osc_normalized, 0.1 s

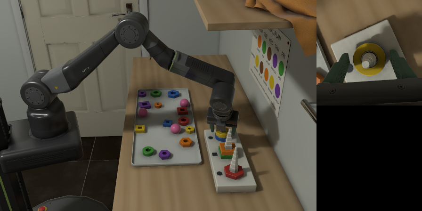R 704 -250 866, 27 37 -89, 81 -59 0, 70. Base. Camera 154 -1232 1619, 25 83 -50, 95 -30 -3

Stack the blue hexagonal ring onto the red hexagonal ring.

[0.002, 0.001, 0.073, 0.000, 0.000, 0.000, -0.27, 0.000, 0.000, 0.000]
